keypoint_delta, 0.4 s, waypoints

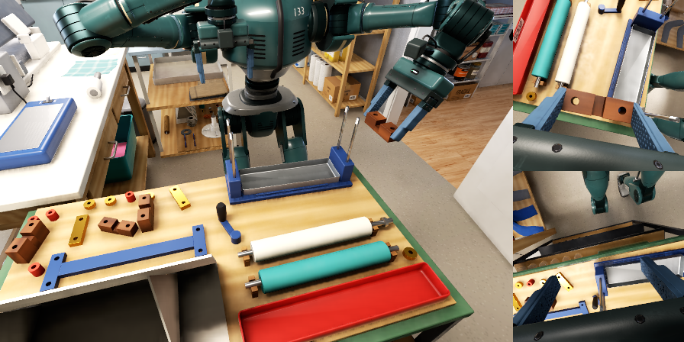R -78 273 682, 0 100 0, 97 0 24, 110. L 264 304 499, -48 87 -15, -28 1 96, 83. Base. Camera 548, 0 66 75, 100 1 0

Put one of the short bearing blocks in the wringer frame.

R500500500 L490492579507500503487501517 B500500500
